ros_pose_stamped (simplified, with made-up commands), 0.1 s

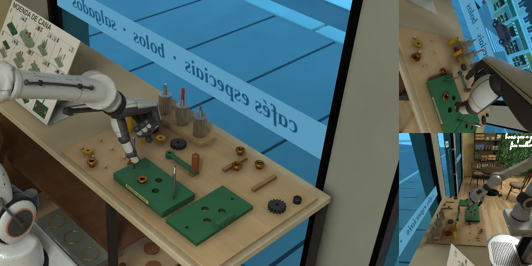R 502 51 140, 18 -29 -94, 85 53 0, 55, tips 21 15 177, 21 121 178, 9 62 106, -14 57 94, -30 55 84. Base. Camera -379 -1063 1176, 58 58 -57, 73 -68 5
pose: {position: {x: 0.5024, y: 0.0510, z: 0.1405}, orientation: {x: 0.479, y: 0.860, z: -0.085, w: 0.153}}
gripper: {position: 0.0551}
thumb: {thumb_x: 0.0214, thumb_y: 0.0151, thumb_z: 0.1766}
index: {index_x: 0.0213, index_y: 0.1213, index_z: 0.1783}
middle: {middle_x: 0.0088, middle_y: 0.0617, middle_z: 0.1056}
ring: {ring_x: -0.0138, ring_y: 0.0570, ring_z: 0.0939}
little: {little_x: -0.0304, little_y: 0.0554, little_z: 0.0844}
base: {forward: 0.0000, left: 0.0000, turn_left: 0.000}

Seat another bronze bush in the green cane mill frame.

pose: {position: {x: 0.5047, y: 0.0635, z: 0.1356}, orientation: {x: 0.496, y: 0.846, z: -0.097, w: 0.169}}
gripper: {position: 0.0421}
thumb: {thumb_x: 0.0215, thumb_y: 0.0245, thumb_z: 0.1766}
index: {index_x: 0.0213, index_y: 0.1102, index_z: 0.1782}
middle: {middle_x: 0.0086, middle_y: 0.0618, middle_z: 0.1057}
ring: {ring_x: -0.0140, ring_y: 0.0566, ring_z: 0.0934}
little: {little_x: -0.0302, little_y: 0.0554, little_z: 0.0844}
